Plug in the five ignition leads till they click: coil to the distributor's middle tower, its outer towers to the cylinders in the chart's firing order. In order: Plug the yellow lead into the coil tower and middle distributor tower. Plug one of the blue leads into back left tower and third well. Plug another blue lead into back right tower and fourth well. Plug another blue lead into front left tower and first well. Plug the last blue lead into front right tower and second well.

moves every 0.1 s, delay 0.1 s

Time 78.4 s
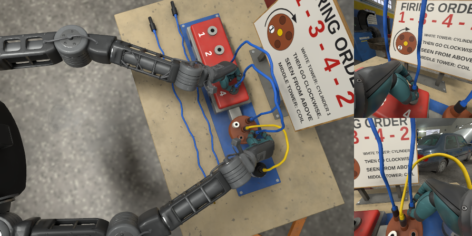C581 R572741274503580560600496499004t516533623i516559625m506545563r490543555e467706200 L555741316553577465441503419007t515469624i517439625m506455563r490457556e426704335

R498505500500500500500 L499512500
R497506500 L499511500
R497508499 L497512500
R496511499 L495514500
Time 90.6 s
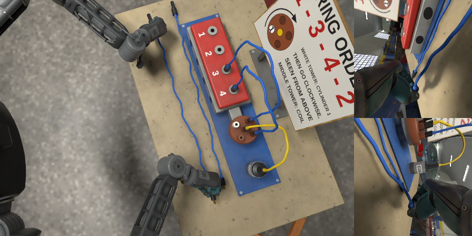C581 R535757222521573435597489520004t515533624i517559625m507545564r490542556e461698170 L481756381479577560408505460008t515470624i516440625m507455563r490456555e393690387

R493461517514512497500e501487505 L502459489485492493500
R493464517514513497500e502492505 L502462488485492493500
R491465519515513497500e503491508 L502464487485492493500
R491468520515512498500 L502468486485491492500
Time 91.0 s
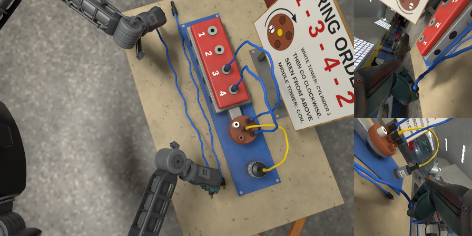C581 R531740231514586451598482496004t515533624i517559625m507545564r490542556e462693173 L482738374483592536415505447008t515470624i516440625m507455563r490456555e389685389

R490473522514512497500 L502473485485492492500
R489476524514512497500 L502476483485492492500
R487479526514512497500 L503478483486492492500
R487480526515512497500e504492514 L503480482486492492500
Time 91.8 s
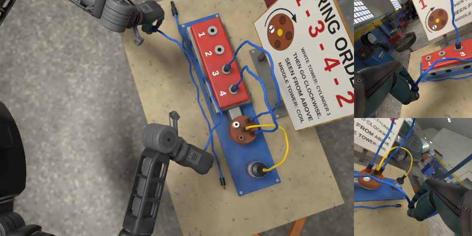C581 R521723252511598485589484458004t515533624i516559625m507545564r490542556e465685184 L484722359503600495429498430008t515470624i516440625m507455563r490456555e387684390

R485492528515512497500e501485515 L502495480485493492500
R486495528515512497500e500482516 L502498479485493492500
R485497529514512497500e499481516 L502498479485492491500
R485498529514511497500e500488516 L503499480485492491500
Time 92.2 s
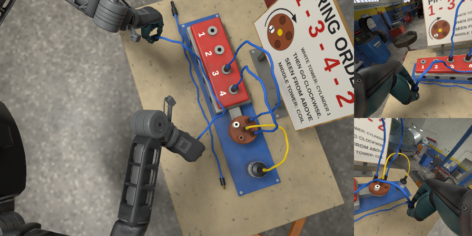C581 R514720266516599506578491438004t517534624i516560625m507546563r490543555e465678190 L486720348518594472438489423008t515470624i516440625m507455563r490456555e385687391

R485498529515511496500e501494516 L507499483486493492500
R487498528515512497500t501526489e500493516 L512499487487494493500
R494498527513511497500e500494517 L516499495492496495500
R502498524511509497500e501499516 L519499504496498498500
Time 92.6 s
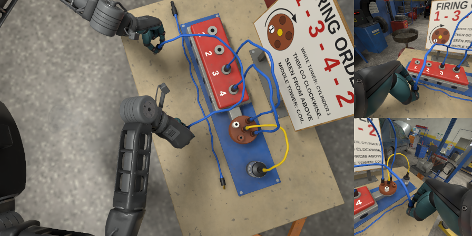C581 R509719277522595522568501427004t518534624i516560625m507546563r490543555e465675197 L490719342530586459443482420008t516470624i516440625m507455563r490456555e386690391

R511499516507505498500 L521500509
R519499508 L521500510500500499500
R523500503501500500500 L520501510
R523500502 L519501511
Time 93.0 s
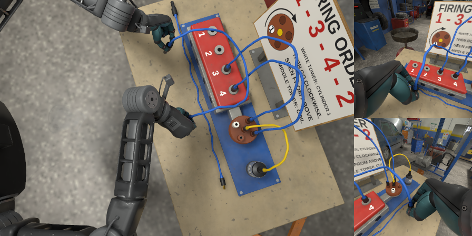C581 R515719284525593528563506423004t518534624i516560625m507546563r490543555e466676202 L499719346531585458443481420008t516470624i516440625m507455563r490456555e390690388

R523501502 L521502513501500498500
R523503501500500498500 L524504516501500497500e508499494
R527507499501500497500t500525489i505472487 L530509523501500495500
R532511497502500495500 L536511529502500494500
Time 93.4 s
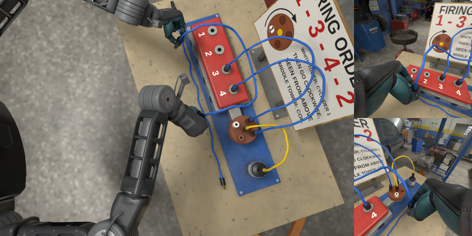C581 R526721284527592529563506423004t518534624i516560625m507546563r490543555e466678205 L510721354534584459442484420008t516470624i516440625m507455563r490456555e394691386

R540515494502500493500 L539514532502500493500
R545521492502500491500 L539514531502499492500
R545524493503500490500 L536517529503499492500
R540525495504500490500 L533518526503500491500e516511486
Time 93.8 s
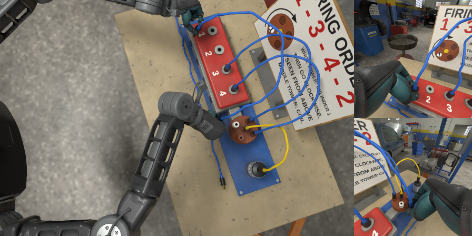C581 R545728282537587532564501423004t518534624i516560625m507546563r490543555e467684206 L526727367542582461441492419008t516470624i516440625m507455563r490456555e401696380

R531522498503500491500t499526489 L526518518503500491500e512510489
R521518500503500492500 L519516511503499492500e508509492
R512514502502500494500 L512514506502499494500
R507509501502500495500 L507509503501500496500
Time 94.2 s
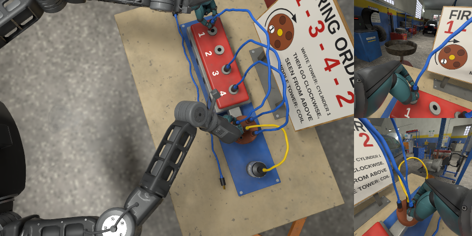C581 R555735282545582535564498423004t516534624i516560625m507546563r490543555e468689209 L535733373550579464441501419008t516470624i516440625m507455563r490456555e405700376

R503504502 L504504501
L501502500500500499500
hold
R500500500
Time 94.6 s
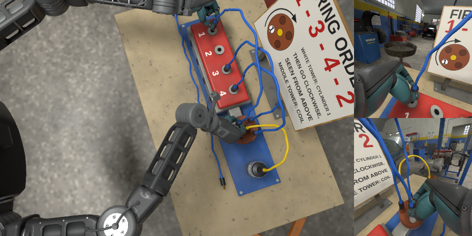C581 R556737282548580536564497423004t515534624i516560625m507546563r490543555e468690209 L536735373552578465441503419008t516470624i516440625m507455563r490456555e405701376

hold
hold
hold
hold
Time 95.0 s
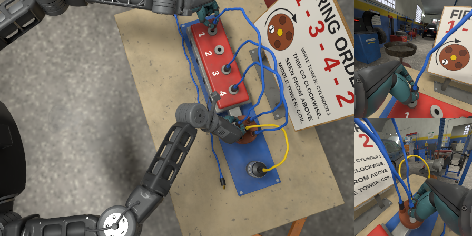C581 R556737282548580536563497423004t514534623i516560625m507546563r490543555e468690209 L536735373552578465441503419008t516470624i516440625m507455563r490456555e405701376

hold
hold
Rt504523491i505474488
Rt503515495i503482493
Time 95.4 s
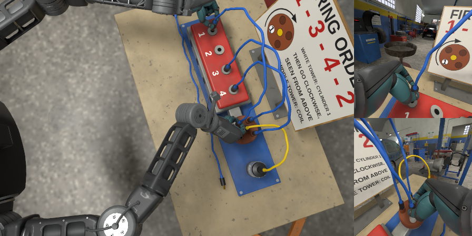C581 R556737282548580536563497423004t514534623i516560625m507546563r490543555e468690209 L536735373552578465441503419008t516470624i516440625m507455563r490456555e405701376

R500502501t502510497i502486495 L501501501
R499504501t502511497 L502503502
R499505501i502487496
L501502501
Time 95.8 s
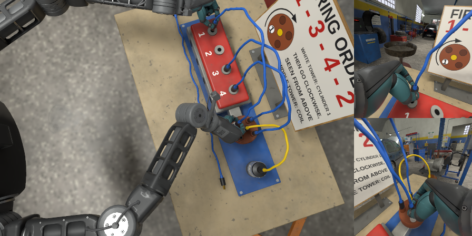C581 R556738282548580536564497423006t514532624i516560625m507546563r490543555e468690209 L537736374552578465441503419008t516470624i516440625m507455563r490456555e406701376

R500501500
L500501500
hold
hold
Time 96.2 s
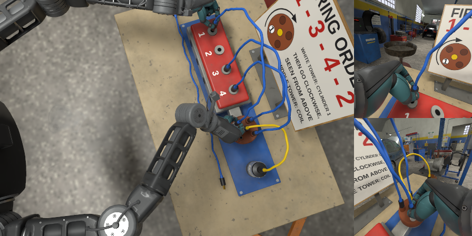C581 R556739282548580536563497423006t514532624i516560625m507546563r490543555e468690209 L537736374552578465441503419008t516470624i516440625m507455563r490456555e406701376

hold
R501501500 L499501500
R502503500 L498502499
R502504500 L499504500
R501504500 L500504500
R501503500 L500504500
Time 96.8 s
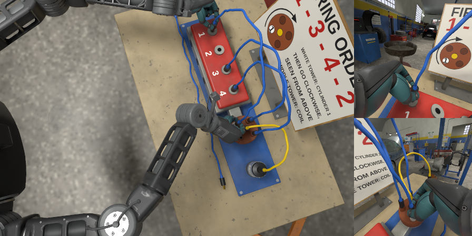C581 R556740282548580536564497423006t514532624i516560625m507546563r490543555e468691210 L536738374552578465441503419008t516470624i516440625m507455563r490456555e405702376

R500503500 L500503500
hold
R500503500 L500501500
Rt502516495i503485494
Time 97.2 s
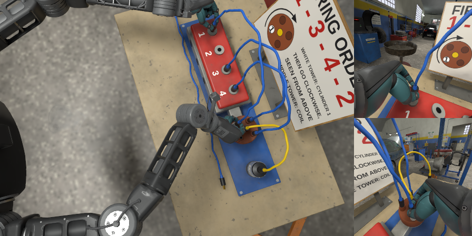C581 R557741282548580536563497423006t515532624i516560625m507546563r490543555e468691210 L536739374552578465441503419008t516470624i516440625m507455563r490456555e405702376

Rt502519494i503482493
Rt502521493i503479492
Rt503524491i504477490
Rt503526490i505475489
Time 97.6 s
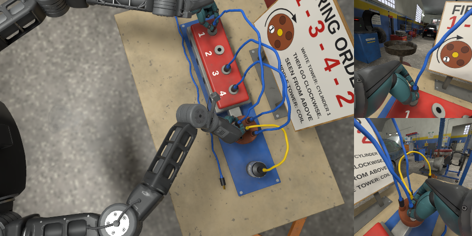C581 R557741282548580536563497423005t515533624i515559625m507546562r490543555e468691210 L536739374552578465441503419008t516470624i516440625m507455563r490456555e405702376

Rt503527489i505473487
Lt503473489i505524490
hold
hold
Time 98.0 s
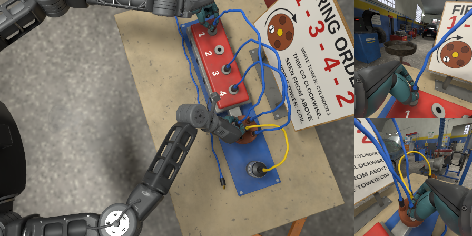C581 R556741282548580536563497423005t516533624i517559625m507546563r490543555e468691210 L536739374552578465441503419007t516469624i515439625m507455563r490456555e405702376

hold
hold
hold
hold
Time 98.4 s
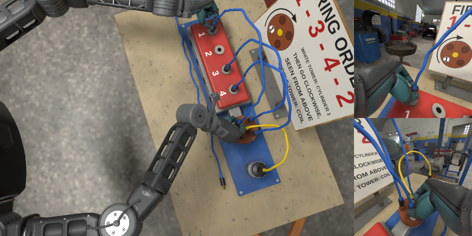C581 R556741283548580536563497423004t516533624i517559625m507546563r490543555e468691210 L536739374552578465441503419007t516469623i515439625m507455563r490456555e405702376

hold
hold
hold
R499501499t504528488i504472486 L500504500t502473489i505527488
R499502499t504529488i504471486 L499507499t502472488i505528487
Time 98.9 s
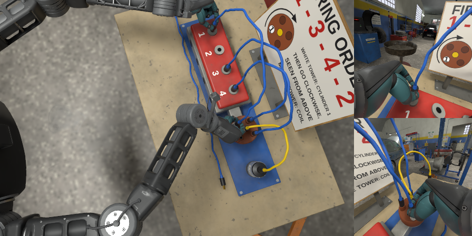C581 R556741282548580536564497423004t516533624i517559625m507546563r490543555e468691210 L536739374552578465441503419007t516469623i515439625m507455563r490456555e405703376

R499503499 L499509499
L499509500
R498504499 L499511500
R498505499 L498513499
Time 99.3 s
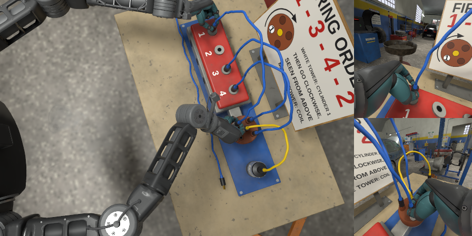C581 R556741282548580536563497423004t516533624i517559625m507546562r490543555e468691209 L536741373553577464441503419007t517469623i518439625m507455563r490456555e405704376

R497507498 L497515498
R496509498 L496513498
R496510498 L495515498
R495512498 L495517497
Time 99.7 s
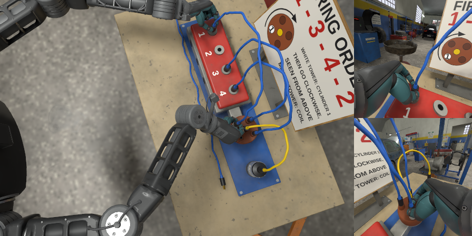C581 R556742282548580536563497423004t517533624i517559625m507546562r490543555e468692208 L536743373553577464441504419007t517468623i518438625m507455563r490456555e404705377

R494514498 L494519497
R493515498499500501500 L493521497
R492517498 L493518497e499502501
R492516498 L493517496
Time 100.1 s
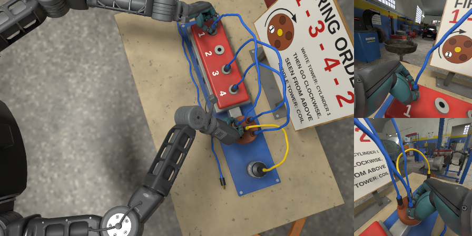C581 R556744281549579536563496423004t519533624i517559625m507546563r490543555e468693207 L536746373553577465441504419006t517468623i518438626m507455563r490456555e403706377

R492516498t499529487 L492517496
R493515498 L493516496t501474490
R495510499 L495511497i503531486
R497504499 L497506498
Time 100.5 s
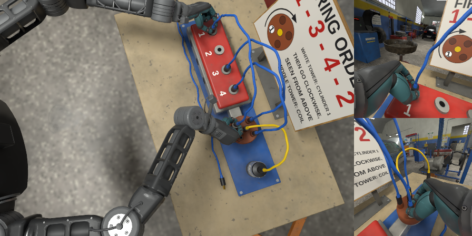C581 R556744282549579536563496423004t520534624i517560625m507546563r490543555e468693207 L536746373554577465441504419006t518467623i518437626m507455563r490456555e403706377

R500500500 L500501499
R501496500 L501497500
R501496500 L501497500t503473489i505530486
Rt501529487
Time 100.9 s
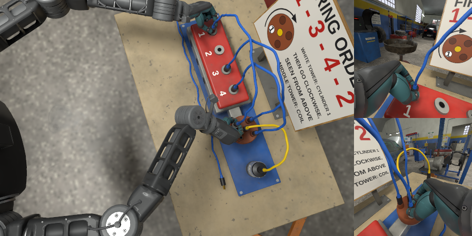C581 R556744282548580536563496423004t518533624i516560625m507546562r490543555e468693209 L536745373552578465441503419007t515468623i516438625m507455563r490456555e405705376

hold
R501498500 L500500500
R501499500
hold
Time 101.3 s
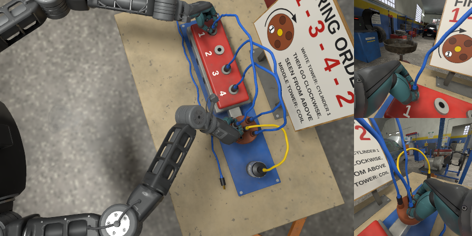C581 R556744282548580536563496423004t517534624i516560625m507546562r490543555e468693209 L536745373552578465441503419007t515468623i515438625m507455563r490456555e405705376

hold
Rt501515495i502484494 Lt502485496i503516495
Rt499500500i500499500 Lt499500500i500501500
Rt500498500i500502500 Lt500502500i500498500
Rt500496500i500504500 Lt500504500i499496500
Rt500493500i500508500m500500502r500499503 Lt500507500i499493500m500500502r500501502
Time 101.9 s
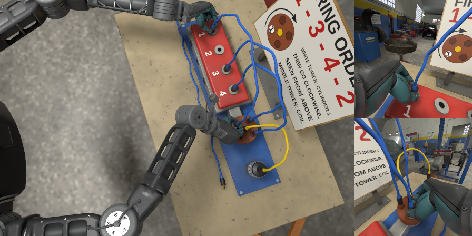C581 R556743282548580536563496423008t517531624i516562626m507546563r490543555e468692209 L536745373552578465441503419010t515471624i515436626m507455563r490456555e405705376

Rt499493500i500507500m500498506r500499505 Li500493499m500499504r500501505
Rt499496500m500499504r500499505 Li500496500m500501504r500501505
Rt499500500i500501500m500499508r500499505 Li500499500m499500506r500501505
Rt499501500i499500500m500500503r500499505 Lm499500505r500501505
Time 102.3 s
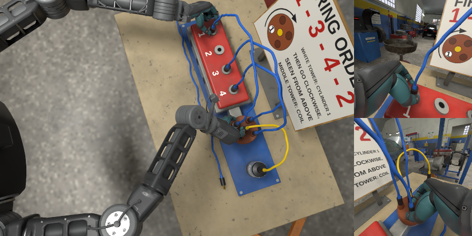C581 R556743282548580536563496423017t516524624i516568626m507544567r490542560e468692209 L536745373552578465441503419020t514477624i515429625m507455567r490458560e405705376

Rr500499504 Lm500500503r500501504
R497495498m500500502r500499503 L498494502m500500502r500501503
R493484495 L492485506m500500502r500501502
R490477493 L489479508
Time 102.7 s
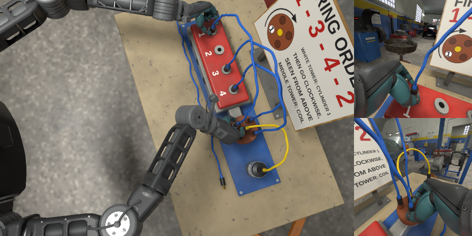C581 R555740281548580536563496423016t515525624i515569626m507544572r490540566e468691207 L535742374552578465441503419020t514477624i515429626m506455572r490459565e404704377

R490479493m499500502 L489480507m500500502
R492484495 L492484505
R495488496 L494489504m500501501
R497493498m500500501 L497493502m500501501
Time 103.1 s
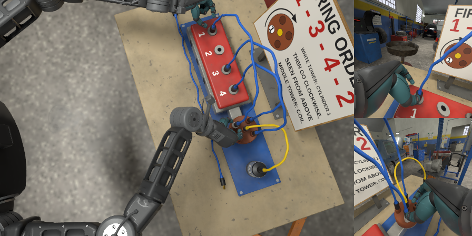C581 R551734278548580536563496423016t515525624i515569626m506543574r490540566e468687202 L531736377552578465441503419020t514477624i515429626m506456573r490460566e400701381

hold
L500499501
hold
R500500500
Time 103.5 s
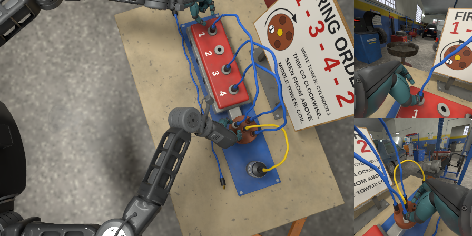C581 R551732278548580536563496423016t515525624i515569626m506543574r490540566e468686202 L531734377552578465441503419019t514477624i515429626m506457574r490460566e400701381

R495498499498499501500 L494499497502500501500t501506501i500494500
R487494496494496502500 L483496494504501502500e488492511
R479491493490494503500 L470493490506502504500
R475490490487493505500 L460492487508503505500
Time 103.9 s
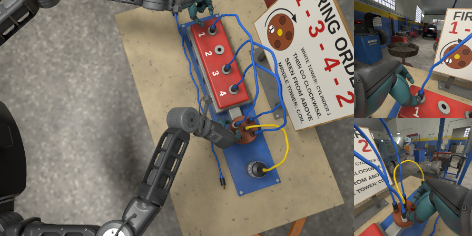C581 R547731277545583533566493425016t515525624i515569626m506543574r490540566e467684199 L526733376550580467440505420027t515482625i515424626m506457574r490460566e395699385

R478494489485492506500 L458492487510504507500
R486497488484491506500 L462494490512505509500
R494502487484491506500 L472498496513505509500
R500505487485491506500e499497497 L484502502514506509500e497489502
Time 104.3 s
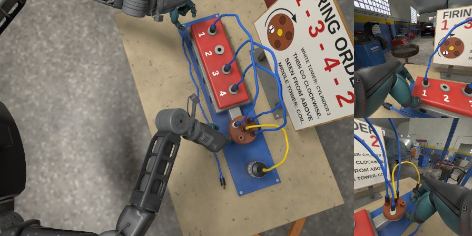C581 R539729271536592518575483437016t515525624i515569626m506543574r490540566e466680195 L509731371540589478435511424028t515483625i515423626m506457574r490460566e386695391

R502507487485490506500e499495499 L493505506514506510500
R503508487485491505500 L497506509514505510500
R504507487485491505500 L499507509514505510500
R503509487484491505500 L499507509514506509500
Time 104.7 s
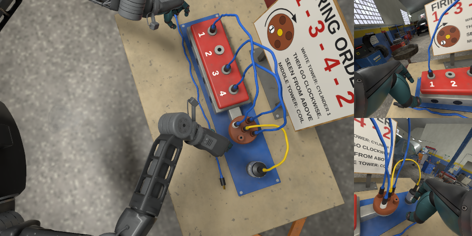C581 R540732265527596501585477452016t515525624i515569626m506543574r490540566e466678195 L506733375526596494428516432028t515483625i515423626m506457574r490460566e388692390

R503508487484491505500 L499507510514505509500
R503508488485491506500 L498508509514505509500
R503509487485491506500 L498508509514505509500
R503509487485491505500 L498508509515505509500
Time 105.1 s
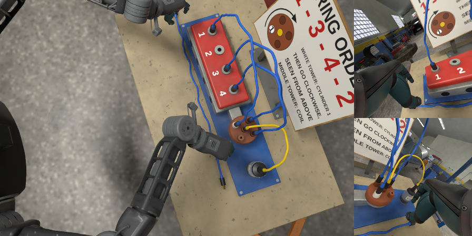C581 R541736258519596480593475472016t515525624i515569626m506543574r490540566e466677195 L504737380512598515420519443028t515483625i515423626m506457574r490460566e391691388

R503509487485491505500 L498508509515505509500
R503509487485491505500 L499508509514506509500e508494494
R503509487484491505500 L499508509514505509500
R503509487484491505500 L498508509514505509500
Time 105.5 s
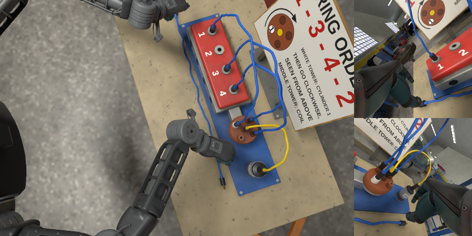C581 R542740253517592463597477488016t515525624i515569626m506543574r490540566e466677196 L503740384502595533414518453028t515483625i515423626m506457574r490460566e395689385

R502510487485491506500 L497510509514505509500
R502510487485491506500 L498509509514505509500
R502510487485491505500 L498510510514505509500
R503512487485491505500 L498511510514506509500
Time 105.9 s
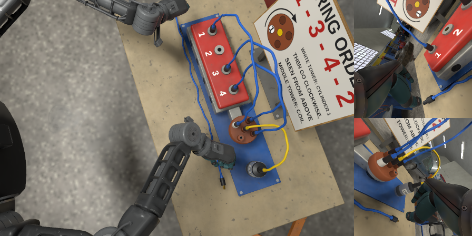C581 R543744245516581443599485507016t515525624i515569626m506543574r490540566e466678197 L502743389492584554408514464028t515483625i515423626m506457574r490460566e398690383

R503517485484491505500 L496517511514506509500
R504524483484491506500 L495524514514505509500
R504528482486492505500 L495528514513504508500e504507496
R505527484489493504500e503517497 L496527512510504506500e504507495
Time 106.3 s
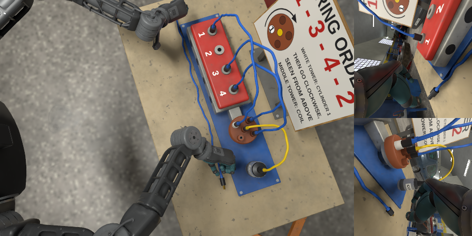C581 R545751239518569430598495520016t515525624i515569626m506543574r490540566e467681198 L500751395487572568404509472028t515483625i515423626m506457574r490460566e400692381

R504523487493495503500e503520494 L497522510507503504500
R503517491495497502500 L498517508504502502500
R501511495 L499511504502501501500
R500504498499499500500 L500504502
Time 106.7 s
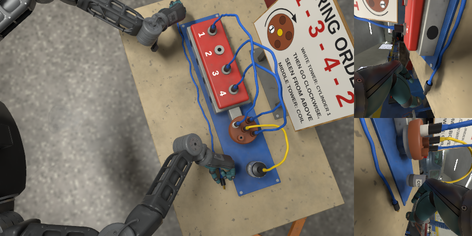C581 R546760234520562424596501527016t515525624i515569626m506543574r490540566e467687197 L499759399486564575403506476028t515483625i515423626m506457574r490460566e401695381

hold
hold
hold
hold
R501508501500502499500 L499508500
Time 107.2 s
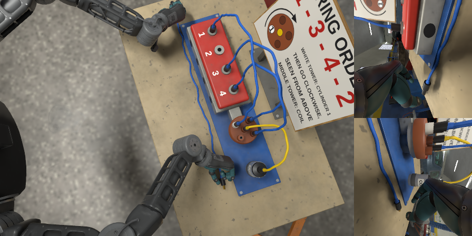C581 R546760234521562424596501527016t515525624i515569626m506543574r490540566e467687196 L499760399486564575403506477028t515483625i515423626m506457574r490460566e401695381

R501517501500504497500 L499516499501500499500
R500522501500504498500 L499521499
R500520500500502499500 L500520499
R500516500 L500516500
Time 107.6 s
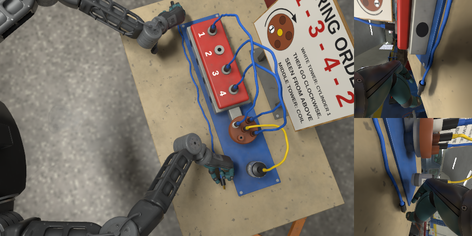C581 R546767234519562423597499523016t515525624i515569626m506543574r490540566e468692201 L499766399486564576403507477028t515483625i515423626m506457574r490460566e402700380

R500511500 L500510501
R500507500 L500506500
R500505500 L500504500
hold
